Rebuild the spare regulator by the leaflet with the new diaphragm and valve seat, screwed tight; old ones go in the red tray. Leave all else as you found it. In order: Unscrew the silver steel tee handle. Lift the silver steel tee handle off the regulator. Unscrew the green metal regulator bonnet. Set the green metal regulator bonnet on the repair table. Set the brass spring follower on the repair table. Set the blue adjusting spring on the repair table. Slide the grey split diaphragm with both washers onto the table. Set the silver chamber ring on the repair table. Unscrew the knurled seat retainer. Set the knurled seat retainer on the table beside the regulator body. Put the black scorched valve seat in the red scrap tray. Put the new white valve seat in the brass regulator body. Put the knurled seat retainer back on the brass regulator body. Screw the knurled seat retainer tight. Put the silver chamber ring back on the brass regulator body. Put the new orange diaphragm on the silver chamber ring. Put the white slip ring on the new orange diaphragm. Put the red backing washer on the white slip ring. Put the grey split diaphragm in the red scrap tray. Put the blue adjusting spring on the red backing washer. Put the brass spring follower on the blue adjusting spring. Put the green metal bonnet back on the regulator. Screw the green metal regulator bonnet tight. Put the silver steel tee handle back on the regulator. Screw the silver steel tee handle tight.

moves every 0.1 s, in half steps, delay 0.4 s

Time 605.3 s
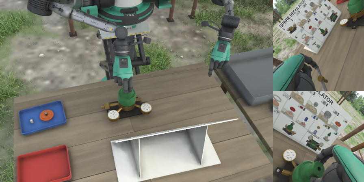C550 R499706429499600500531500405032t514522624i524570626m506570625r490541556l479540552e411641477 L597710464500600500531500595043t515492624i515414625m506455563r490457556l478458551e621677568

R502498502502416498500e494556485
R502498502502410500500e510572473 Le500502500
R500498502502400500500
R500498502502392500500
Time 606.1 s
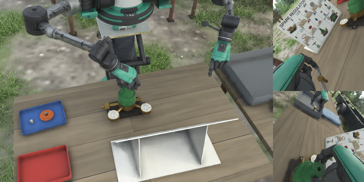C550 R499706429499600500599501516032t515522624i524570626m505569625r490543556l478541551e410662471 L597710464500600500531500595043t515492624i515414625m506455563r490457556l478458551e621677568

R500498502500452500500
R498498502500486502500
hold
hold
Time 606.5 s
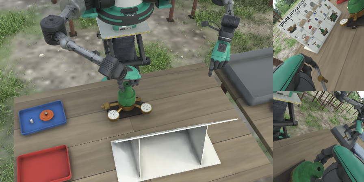C550 R499706429501600500561500580032t515522624i524570626m505569625r490543556l478541551e429665464 L597711464500600500531500595043t515492624i515414625m506455563r490457556l478458551e621677568

R498498502500504502500t500511498i499494499m500495499
R498498502500508502500t500501500i500499500m500499500
R498498502498516500500t500499500i500501500m500501500
R498498500498528500500t501499500i500502500m500501500
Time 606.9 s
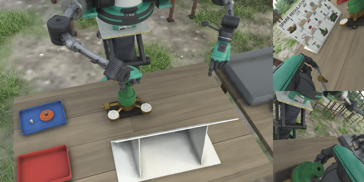C550 R499706429500600500555500583032t515522624i524569626m505569625r490543556l478541551e431664464 L597711464500600500531500595043t515492624i515414625m506455563r490457556l478458551e621677568

R498500500500562500500t501499500i500502500m500502500
R500500500500598500500t501498500i500503500m500502500e405492529
R498500502498616500500t500495500i500507500m500506500r500499502l500499502
R497498504498618498500t500497500i500505500r500498506l501498505
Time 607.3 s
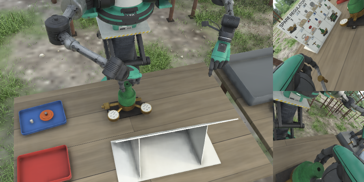C550 R499706429500600499565501576036t515520625i524571626m505571626r490543556l478541551e427665465 L597711464500600500531500595043t515492624i515414625m506455563r490457556l478458551e621677568

R499496504498608498500r500499504e433464541
R502498502498598498500m501502500r500497504 Lt499487500
R502498500498592498500r500498504l500500502
R500500502498590498500e492464515
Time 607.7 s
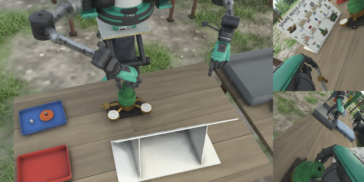C550 R499706429498600500600502507046t515516625i524577626m505576626r490542558l478540553e408662472 L597710464500600500531500595043t515492624i515414625m506455563r490457556l478458551e621677568

R500498500498592500500l500500502
R500500500498596502500r500500502e531456494 Lt501487499
R500500500498600502500l500500502
R500498500498606502500r500501501e570454480
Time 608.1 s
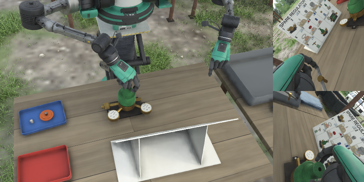C550 R499706429500600500581500441047t515516625i524578626m506578626r490539564l478539557e402654477 L597711464500600500531500595043t514492625i515415625m506455563r490457556l478458551e621677568

R500498500498614502500r500501501
R500498500498618502500e607468473
R500500500500618502500
R500500500500618502500e610496480
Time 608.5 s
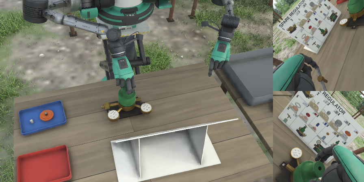C550 R499706429500600501520500402047t515516625i524578626m506578626r490540565l478539559e412645475 L597710464500600500531500595043t514492624i515414625m506455563r490457556l478458551e621677568

R500500502500620502500e609498488 Lt502487500
R500500502501620504500e609488502
R500498502502618502500e598494506
R502496502500592502500
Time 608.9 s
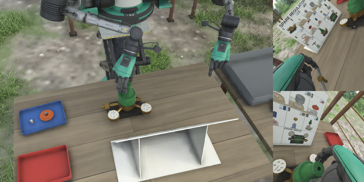C550 R499706429501600500437500422047t515516625i524578626m506578626r490540566l478539559e433642470 L597711464500600500531500595043t514492624i515414625m506455563r490457556l478458551e621677568

R500500502500544502500
R498500500
hold
R500498502500500500500
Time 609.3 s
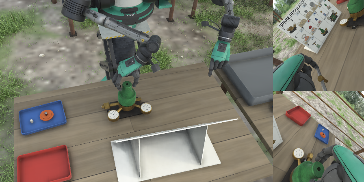C550 R499706429500600499400500493047t515516625i524578626m506578626r490540566l478539559e452641470 L597711464500600500531500595043t515492625i515415625m506455563r490457556l478458551e621677568

hold
hold
Rt500505500i499493500m500494500
hold
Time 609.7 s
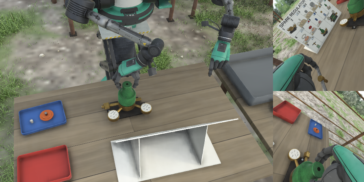C550 R499706429500600499400500498047t515516625i524578626m506578626r490540566l478539559e453642470 L597710464500600500531500595043t515492625i515415625m506455563r490457556l478458551e621677568

Rt500505499i500493499m500494499
Rt500505499i500492499m500494499
Rt499500500i500498500m500494500
Rt500499500m500498500
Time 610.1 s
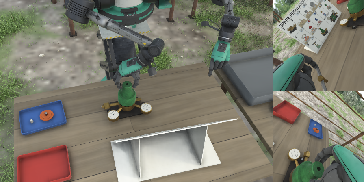C550 R499706429500600499400500498038t515519625i524572626m506573626r490540566l478539559e453642470 L597711464500600500531500595043t515492625i515415625m506455563r490457556l478458551e621677568

Rt500507499i499495499m500498499r500500499
Rt501515497i499492498m500495498r500500497l501501498
Rt501515497i499492498m500495498
Rt501515497i499490498m500493498r500500497l501501497
R500500500500476500500r500500497
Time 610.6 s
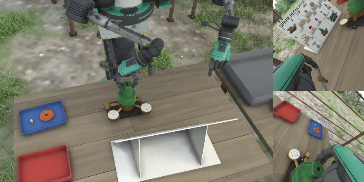C550 R499706429500600499400500498035t515520624i524570626m506569626r490540566l478539559e453642470 L597710464500600500531500595043t515492625i515415625m506455563r490457556l478458551e621677568

R500500500502430500500r500500497l500500498e463476507
R500498500502398500500t501515497r500500497l500500498
R500498500500388500500t502517496i499489497m499492497r500500497l500500498e423468513
R500500500500388498500t502519496i499488497m499491497l500501498
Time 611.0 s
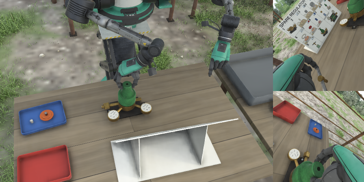C550 R499706429499600499400499491032t515522624i524570626m506569625r490540562l479540556e452642470 L597711464500600500531500595043t515492625i515415625m506455563r490457556l478458551e621677568

R502500500500388498500t502520495r500501498l500501498e405490516
R502500500502388500500i498487497m500491497l500501498
R502498502502388500500r500501498
R502500502500388500500e400530522
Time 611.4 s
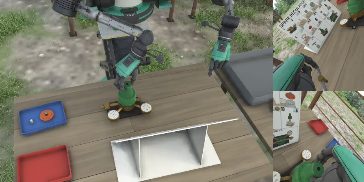C550 R499706429500600500437500423032t515522624i524570626m506568625r490540559l479541553e436636472 L597710464500600500531500595043t515492625i515415625m506455563r490457556l478458551e621677568

R501500504500388498500
R501498504502394498500r499501499
R501500504502404498500e452538511
R501500504502412498500
